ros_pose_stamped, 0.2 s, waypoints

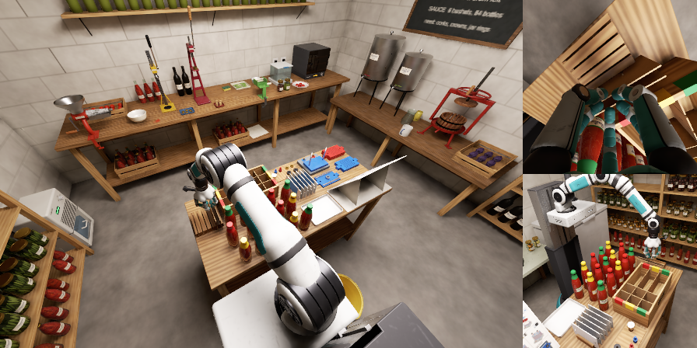R 685 116 146, 0 0 -100, -2 -100 0, 21, tips 0 -19 147, 17 -5 146, 11 15 147, -11 15 147, -18 -6 147. Base. Camera 15 149 1010, 61 -33 -72, -47 -88 0
pose: {position: {x: 0.6846, y: 0.1162, z: 0.1458}, orientation: {x: -1.000, y: 0.011, z: 0.001, w: 0.001}}
gripper: {position: 0.0211}
thumb: {thumb_x: 0.0000, thumb_y: -0.0186, thumb_z: 0.1468}
index: {index_x: 0.0174, index_y: -0.0053, index_z: 0.1464}
middle: {middle_x: 0.0111, middle_y: 0.0147, middle_z: 0.1468}
ring: {ring_x: -0.0111, ring_y: 0.0149, ring_z: 0.1466}
little: {little_x: -0.0178, little_y: -0.0061, little_z: 0.1468}
base: {forward: 0.0000, left: 0.0000, turn_left: 0.000}

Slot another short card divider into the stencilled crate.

pose: {position: {x: 0.6834, y: 0.1172, z: 0.1287}, orientation: {x: -1.000, y: 0.007, z: 0.002, w: 0.000}}
gripper: {position: 0.0207}
thumb: {thumb_x: 0.0000, thumb_y: -0.0189, thumb_z: 0.1465}
index: {index_x: 0.0174, index_y: -0.0058, index_z: 0.1460}
middle: {middle_x: 0.0109, middle_y: 0.0152, middle_z: 0.1460}
ring: {ring_x: -0.0108, ring_y: 0.0148, ring_z: 0.1461}
little: {little_x: -0.0175, little_y: -0.0060, little_z: 0.1460}
